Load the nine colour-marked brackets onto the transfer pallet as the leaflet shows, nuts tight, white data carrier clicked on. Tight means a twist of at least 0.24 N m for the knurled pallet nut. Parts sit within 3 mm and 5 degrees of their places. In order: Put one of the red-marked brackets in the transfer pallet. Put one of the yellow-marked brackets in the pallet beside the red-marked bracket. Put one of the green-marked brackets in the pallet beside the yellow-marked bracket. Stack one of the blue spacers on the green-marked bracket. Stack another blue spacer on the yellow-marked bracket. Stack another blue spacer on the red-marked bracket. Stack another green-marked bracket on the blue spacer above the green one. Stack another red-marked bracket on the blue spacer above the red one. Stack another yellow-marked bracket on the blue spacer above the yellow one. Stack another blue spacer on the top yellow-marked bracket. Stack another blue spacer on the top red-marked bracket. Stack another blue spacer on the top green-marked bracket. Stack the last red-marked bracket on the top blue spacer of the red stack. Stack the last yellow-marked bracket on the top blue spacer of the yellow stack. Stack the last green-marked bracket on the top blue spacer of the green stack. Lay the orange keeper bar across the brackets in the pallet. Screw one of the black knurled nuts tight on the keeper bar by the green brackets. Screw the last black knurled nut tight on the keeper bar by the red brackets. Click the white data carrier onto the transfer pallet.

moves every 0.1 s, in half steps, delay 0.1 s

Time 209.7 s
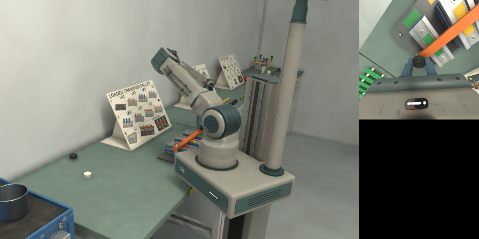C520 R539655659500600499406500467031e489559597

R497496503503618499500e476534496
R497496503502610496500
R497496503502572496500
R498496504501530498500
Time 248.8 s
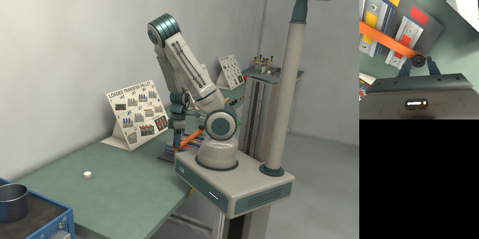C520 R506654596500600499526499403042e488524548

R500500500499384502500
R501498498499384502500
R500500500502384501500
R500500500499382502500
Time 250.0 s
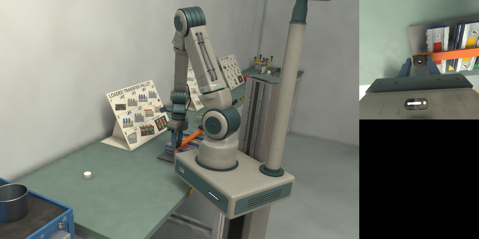C520 R506655596500600499531501595042e512515562

R500500500499384502500
R501500498499382502500
R500500500500382500500
R499498502501384503500
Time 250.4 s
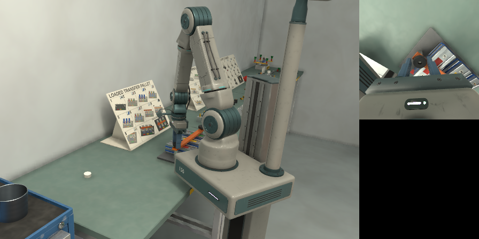C520 R506655596500600499461501592042e517514564

R499498502501384503500
R500500500499384502500
R501502498500384500500
R500500500500384500500
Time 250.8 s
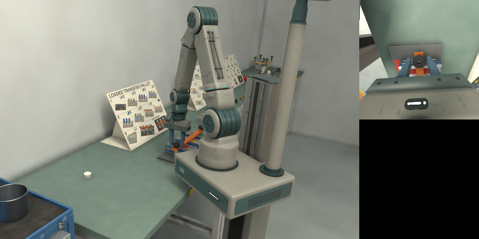C520 R506655596500600499403500524042e524514568

R500500500499392502500
R500500500499430502500
R500500500500472500500
hold
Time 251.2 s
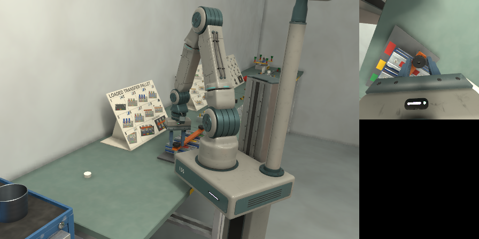C520 R506655596500600499404500473042e527514571

R500500500500500500460
R500500500500500500460
R498500499500500500490
R498500499500502500490
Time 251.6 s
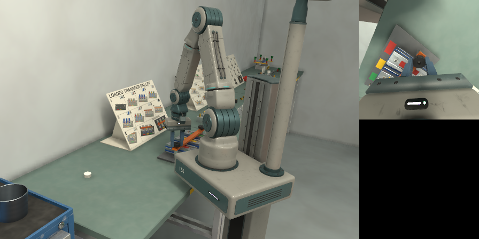C520 R507654596500600499404500472031e527514570

R498500499500508500490
R498500499500546500500
R498500499500588500500
R498500499501612498500
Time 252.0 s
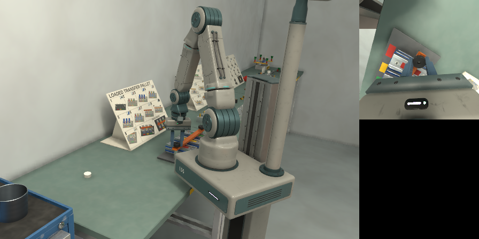C520 R507654596500600499400500492031e526514570

R500500500501616498500
R500500500501618498500
R500500500501618498500
R501500498499616497500
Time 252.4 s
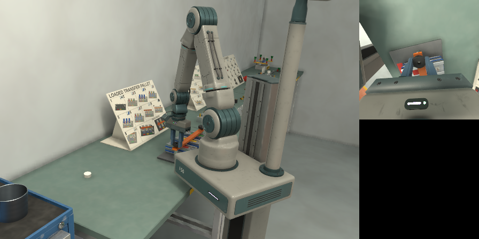C520 R506654596499600500426500567031e522514567

R501500498499616497500
R501500498499616497500
R501500498499616497500
R501500498499616497500e463504480
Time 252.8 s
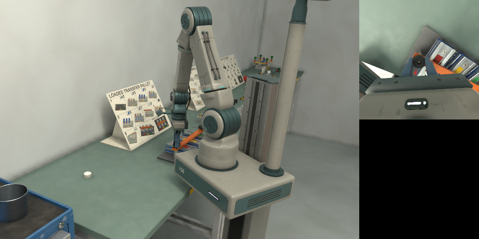C520 R506655596499600500498500600031e517514564

R502500496498616499500
R502498496498616499500
R502498496498616499500
R502498496498616499500
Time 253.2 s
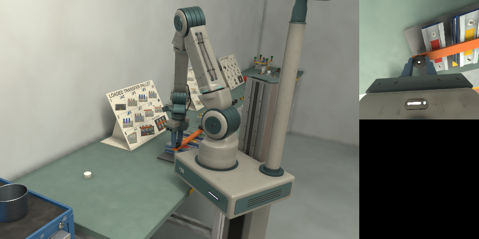C520 R506655596499600500572500570031e511515561

R500498496498616499500
R500498496498616499500
R500498496498616499500
R500498496498616499500e453516474
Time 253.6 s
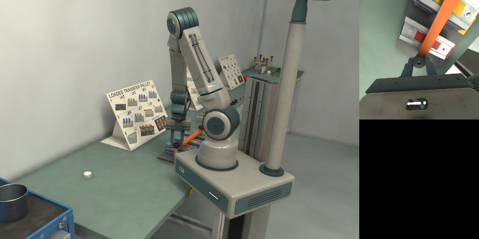C520 R507655596499600500599501485031e503517556

R500498496496616498500
R500498496496616498500
R498498495498618499500
R498498495498618499500
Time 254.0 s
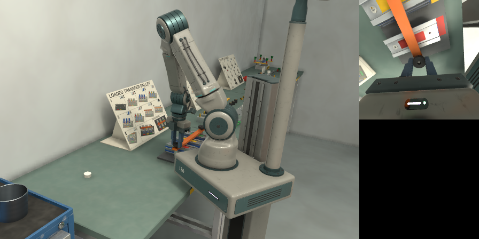C520 R507655596500600500565501424031e495520553

R497498497498616499500
R497498497498616499500
R497498497498616499500
R497498497498616499500
